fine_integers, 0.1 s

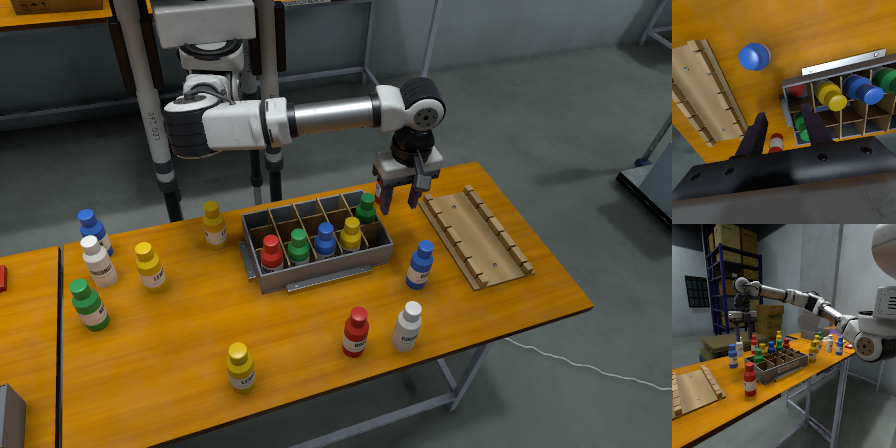R 686 256 165, -1 0 -100, -1 -100 0, 48. Base. Camera 1255 -124 824, -62 28 -73, 34 94 6
68603,25591,16527,-31394,150,120,4793,0,0,0

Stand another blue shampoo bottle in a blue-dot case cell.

73183,27490,16427,-31386,158,23,4793,3,-1,-1
